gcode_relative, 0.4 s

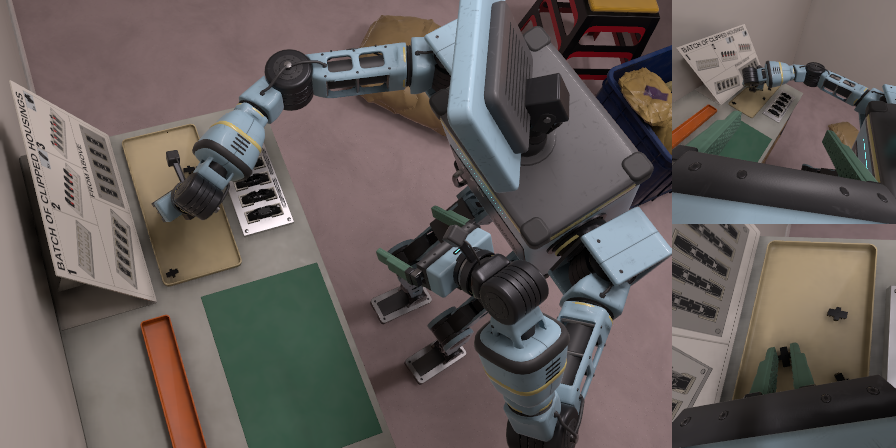R 655 -357 34, 11 -52 -85, -98 -21 0, 18. L 414 78 458, 15 -83 -54, -98 -19 2, 110. Base. Camera 891 389 1515, -32 -32 -89, -86 49 13

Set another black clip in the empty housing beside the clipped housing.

T1 G91 G1 X-0.5 Y-0.7 Z14.2 A0.0 B0.0 C0.0 S11.9
